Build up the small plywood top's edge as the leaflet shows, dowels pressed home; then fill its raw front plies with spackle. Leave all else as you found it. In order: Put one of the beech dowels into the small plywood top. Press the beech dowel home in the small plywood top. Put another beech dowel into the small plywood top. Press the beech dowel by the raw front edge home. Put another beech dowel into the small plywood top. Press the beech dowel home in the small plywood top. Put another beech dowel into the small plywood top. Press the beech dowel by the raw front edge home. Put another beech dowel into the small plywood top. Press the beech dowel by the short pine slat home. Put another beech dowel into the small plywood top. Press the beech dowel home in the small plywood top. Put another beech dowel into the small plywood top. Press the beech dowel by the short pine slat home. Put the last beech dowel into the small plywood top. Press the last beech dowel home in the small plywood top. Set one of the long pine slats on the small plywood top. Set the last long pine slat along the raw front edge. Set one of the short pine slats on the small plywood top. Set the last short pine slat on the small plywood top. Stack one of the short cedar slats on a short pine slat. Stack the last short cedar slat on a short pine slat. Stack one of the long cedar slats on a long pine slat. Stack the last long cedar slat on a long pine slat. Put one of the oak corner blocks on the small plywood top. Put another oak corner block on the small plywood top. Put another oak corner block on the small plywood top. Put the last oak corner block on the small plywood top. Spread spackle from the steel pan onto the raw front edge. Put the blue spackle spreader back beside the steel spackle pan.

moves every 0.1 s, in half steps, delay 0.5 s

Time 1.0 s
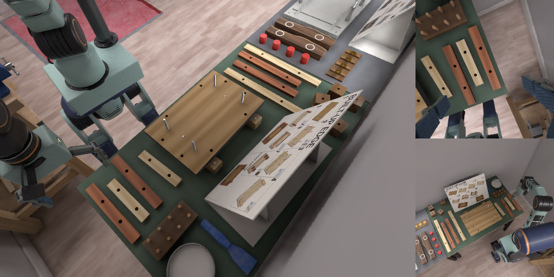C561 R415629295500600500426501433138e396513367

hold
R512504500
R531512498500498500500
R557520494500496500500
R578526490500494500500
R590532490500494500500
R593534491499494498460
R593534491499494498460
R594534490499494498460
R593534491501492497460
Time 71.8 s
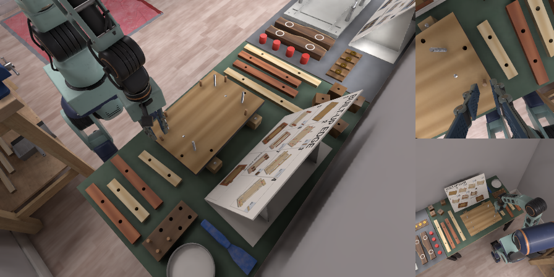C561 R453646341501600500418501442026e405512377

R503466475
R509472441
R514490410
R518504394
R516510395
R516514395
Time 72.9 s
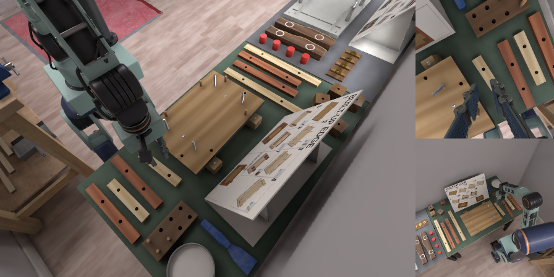C561 R457642315500600501419501442026e411516366

R515528397
R515532405
R510538428
R508536455
R504522479
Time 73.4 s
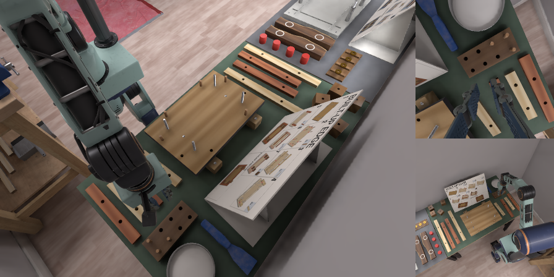C561 R462647286500600501419501442026e420527347

hold
hold
hold
R500516500
R500530500
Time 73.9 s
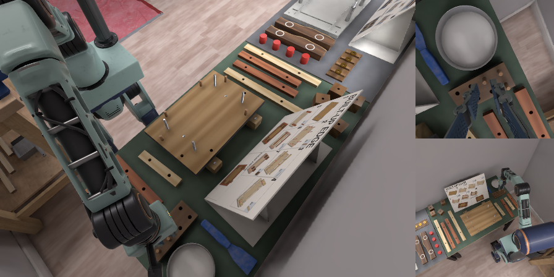C561 R465656267500600501419501442026e425543332

R500534500
R500526500
R498516501
R500508500
hold
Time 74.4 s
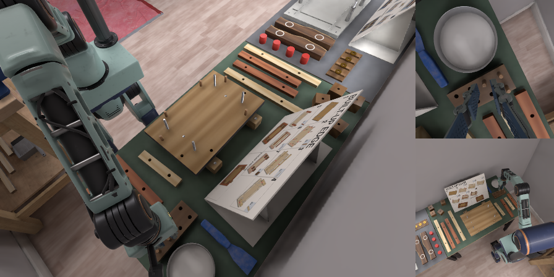C561 R465658267500600500419500442026e425544331

hold
R500500500500500500474
hold
hold
hold
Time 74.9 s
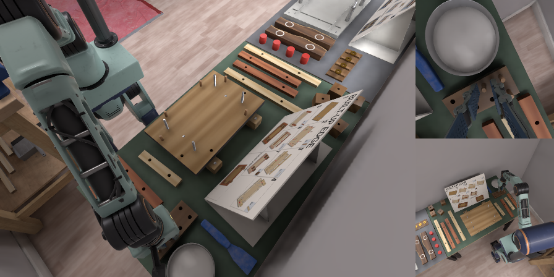C561 R465663267500600500419500442026e426546330

hold
hold
hold
hold
R500476500
R504452507
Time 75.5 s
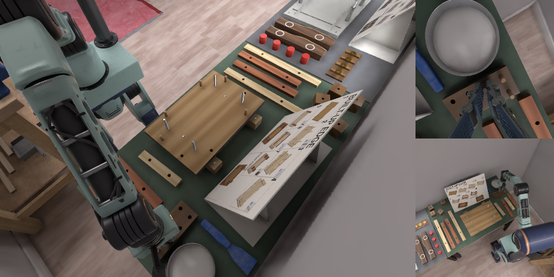C561 R465663267500600500419500442009e426546330

R517440536
R531446570
R539456588
R543468595
R544476597
R544480600
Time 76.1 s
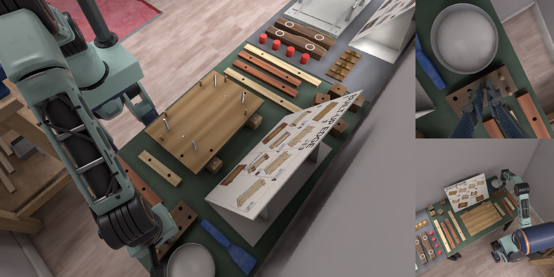C561 R466658267500600500419500442009e425544332

R544482600
R545482599
R545484599
R546486600
R545492599
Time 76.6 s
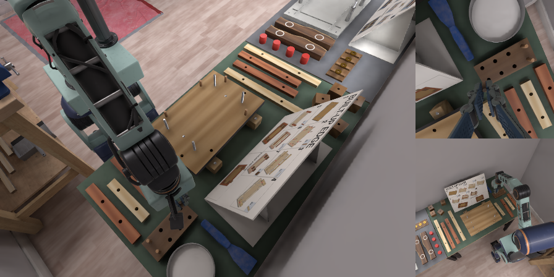C561 R476647290501600499419500442009e427531347

R542500594
R528522562
R511538526
R503530505
R500510500
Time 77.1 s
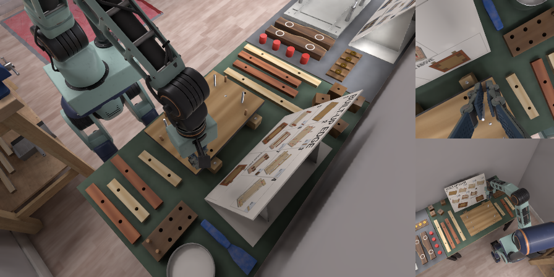C561 R487642317501600500419500442009e428525361

hold
hold
R500504500
R500508500
R500510500
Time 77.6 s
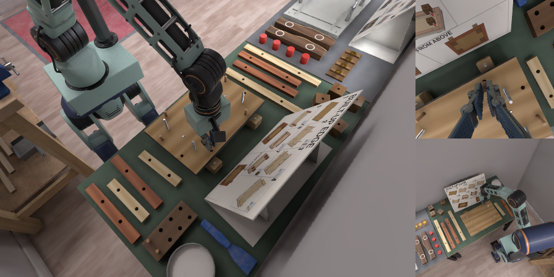C561 R494648331500600500418500442009e432525365

R500508500
R500508500
R500510500
hold
hold
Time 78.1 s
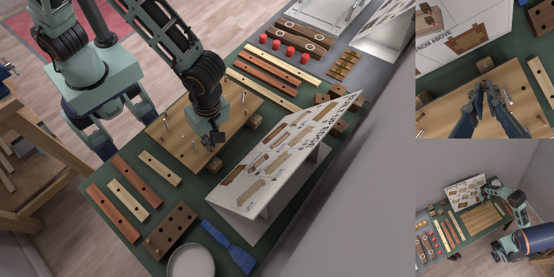C561 R494648331500600500419500442009e432525365

hold
R499506498
R499508498498500501510
R500508500498500501506
hold
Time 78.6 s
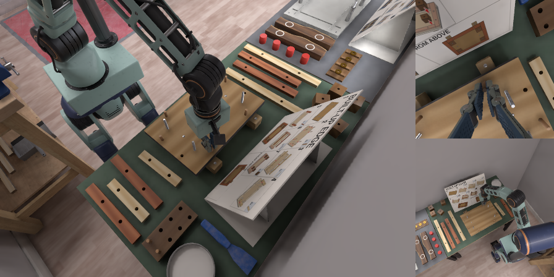C561 R494650331500600500419500442009e433526364

hold
R499496498
R499484498
R500472500
R500476500
R500490500500500500485
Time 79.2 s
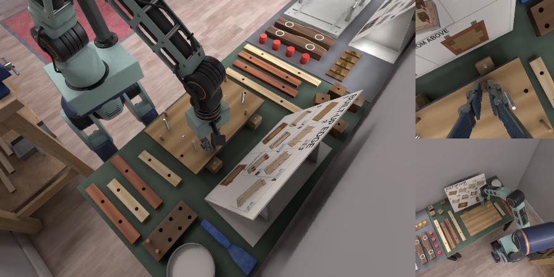C561 R494652331500600500419500442015e434527364

hold
R500502500
R500508500
R500516500
R498520501
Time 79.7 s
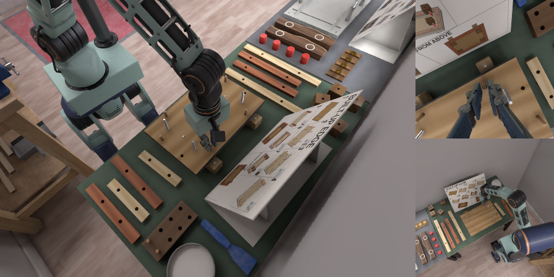C561 R493647331500600499419500442015e432525366

R498526501
R498528501
R497530499
hold
R496520500
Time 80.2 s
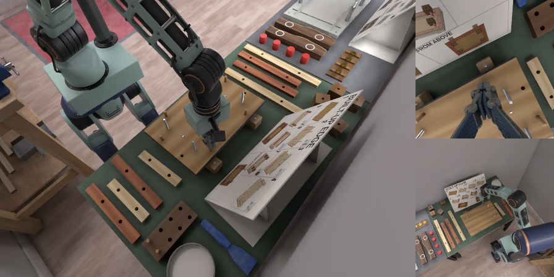C561 R494647331501600499419500442000e432525365

R497510499
R497498499502500503520
R497486499
R498478501
R500484500
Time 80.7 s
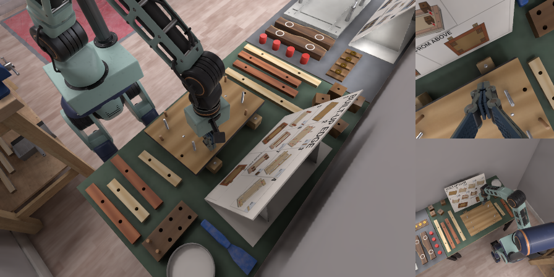C561 R494649331501600499419500442000e433526365

hold
hold
R500500500
R500496500
R495482491
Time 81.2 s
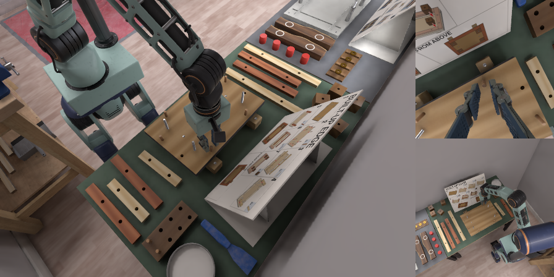C561 R493647331500600500419500442026e432525366

R486466476499498498500
R466472448500494500500
R448488422500490500500
R442504407500490500500
R439510406500490500500
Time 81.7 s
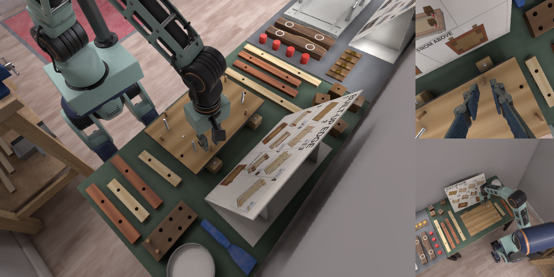C561 R493646331500600500419500442026e432525366

R440514408500490500500
R441516410500490500500
R440516408498490501500
R440518408498490501500
R441518410500490500500
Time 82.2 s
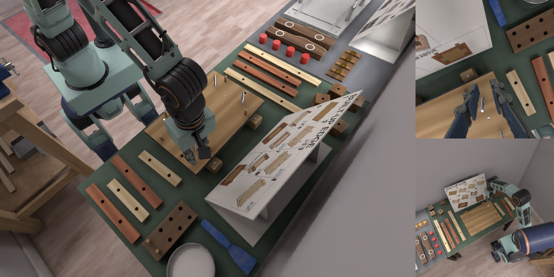C561 R484641315500600500422500437026e426523361

R441520410500492500500
R442526411498492501500
R447534415498490501500e479538442
R459538436497492499500
R472536458497494499500
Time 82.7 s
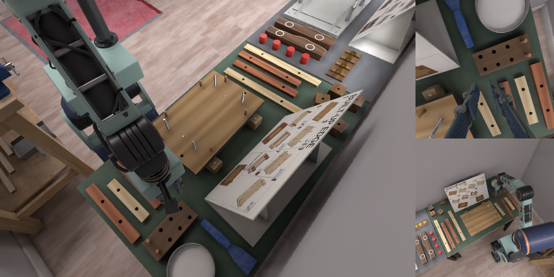C561 R467645290500600500429500430026e422528348

R490522483
hold
hold
hold
R500516500
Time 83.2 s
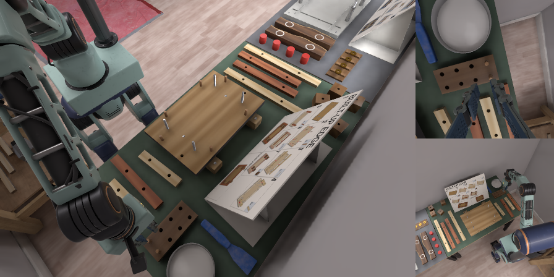C561 R453653267500600501435500424026e417538333

R500530500
R500532500
R500524500
R498516501
R500508500
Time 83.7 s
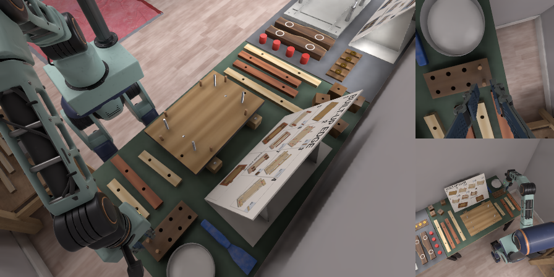C561 R452656265500600500436500423026e416539331

R500504500
hold
hold
R500500500500500500474
hold
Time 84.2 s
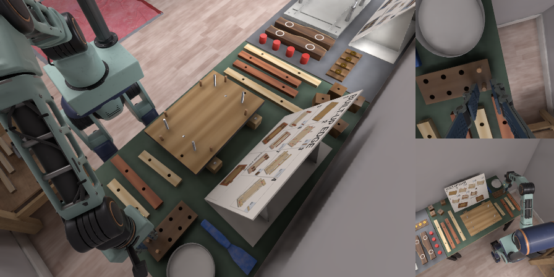C561 R451662265500600500436500423026e418542329

hold
hold
hold
hold
hold
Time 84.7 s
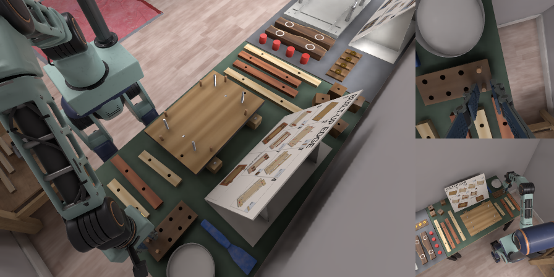C561 R451663265500600500436500423023e418542328

hold
R500478500
R503456505
R510442532500496500500
R519446563500490500500
R526454582500488500500
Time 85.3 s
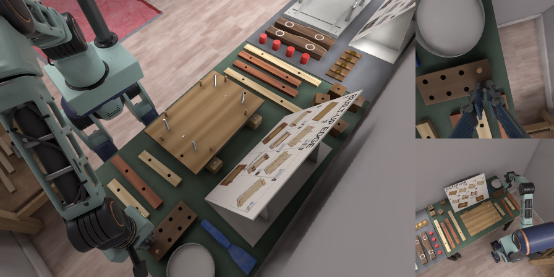C561 R451663265500600500436500423009e418542328

R530466592503488501500
R530474596503488501500
R531478598501488502500
R531480598501490502500
R530482596503490501500
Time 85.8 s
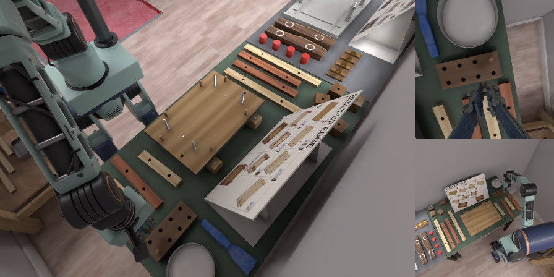C561 R454651274501600499440499420009e416534336

R530484596503488501500
R530486596503488501500
R532494595502488499500
R530504592502490499500
R519522559501494502500
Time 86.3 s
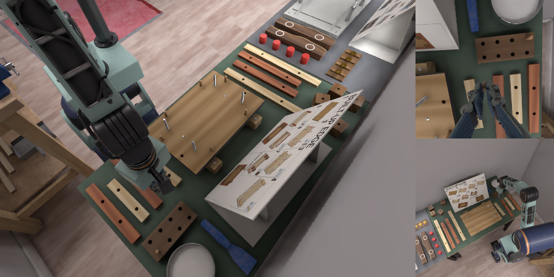C561 R462644301500600499448499414009e415523352

R508536521
R501528502502498499500
R500510500
hold
hold
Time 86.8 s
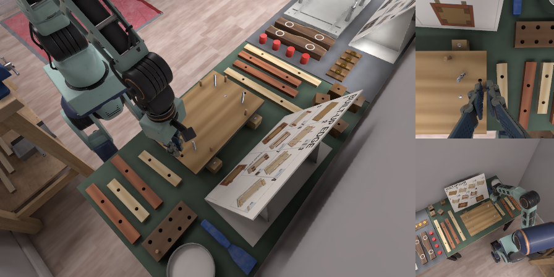C561 R470643326500600499457499410009e414517365

R499504498
R499506498
R500508500
R500508500
R500510500
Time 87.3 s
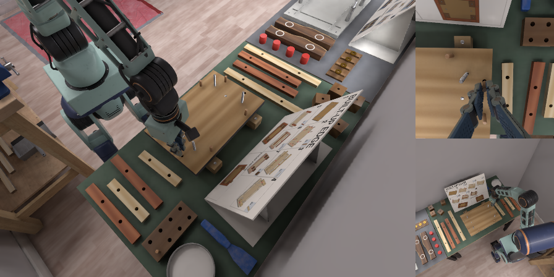C561 R470648327500600500458500409009e417519363

R500510500
hold
R500508500
hold
hold
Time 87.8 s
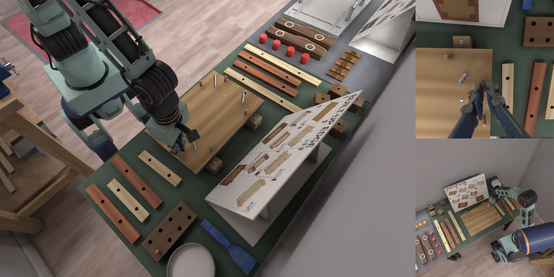C561 R470650327500600500458500409009e417519363

R500498500
R500490500
hold
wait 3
R501500502
R501504502
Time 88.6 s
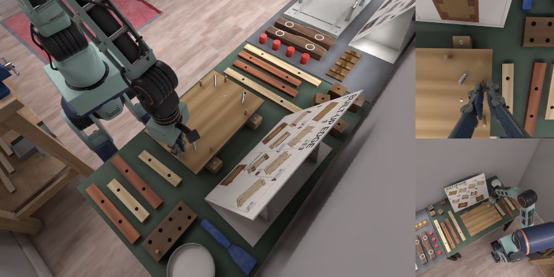C561 R470649326500600500458500409009e417519363

R500508500501500502500
R500510500
R500510500
hold
hold
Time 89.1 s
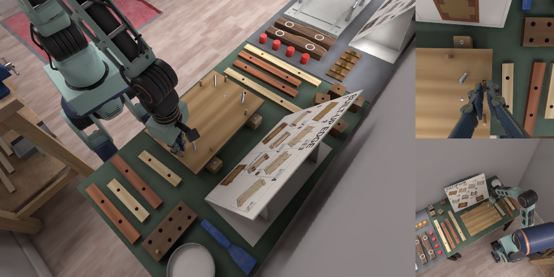C561 R470649327500600500458500409009e417519363

hold
R500506500
R500510500500500500510
R500508500500500500506
hold
hold
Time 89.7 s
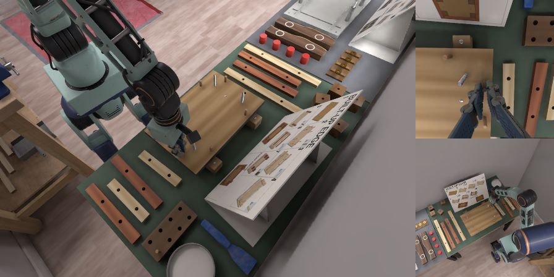C561 R470650327500600500458500409009e418520362

R500496500
R499484498
R501472497
R499476498
R500490500500500500485
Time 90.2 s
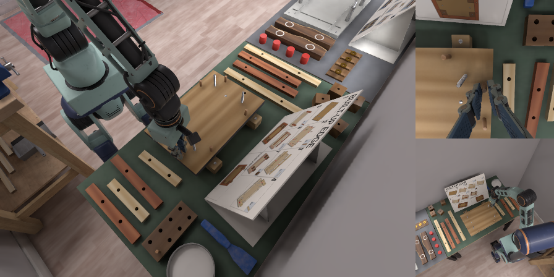C561 R470652327500600500458500409015e419520361

hold
R500502500
R500508500
R500514500
R500520500
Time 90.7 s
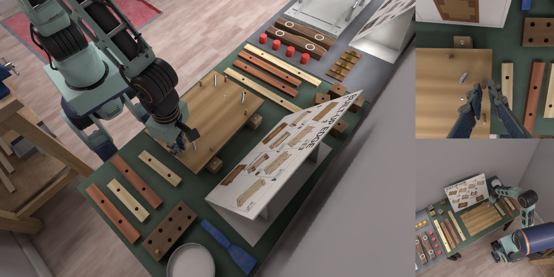C561 R470647326500600500458500409015e417519363

R500524500
R498526501
R500528500
hold
R498520501
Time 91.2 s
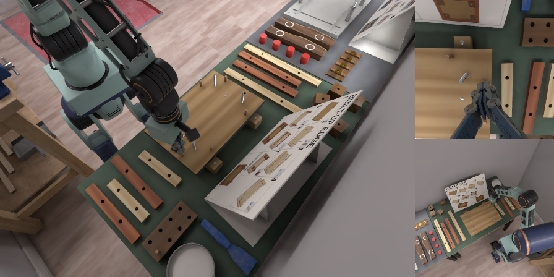C561 R470648326500600500458500409000e417519363

R498510501
R498496501501500502520
R500486500
R500478500
R500484500
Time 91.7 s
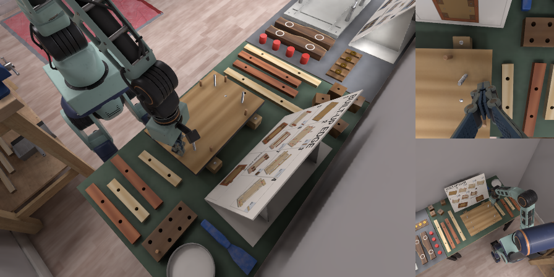C561 R470649326500600500458500409000e418519362

hold
hold
hold
hold
R499482494500502500500
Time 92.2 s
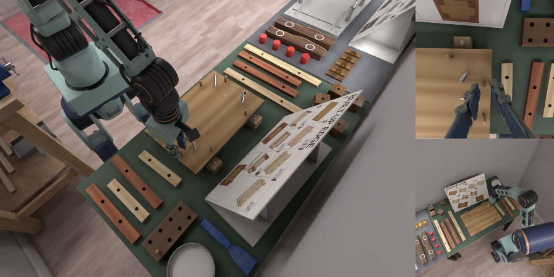C561 R470647326500600500458500409026e417519364

R498468480500504500500
R491472450500506500500
R485488418500508500500
R482502404500510500500
R481510402500510500500
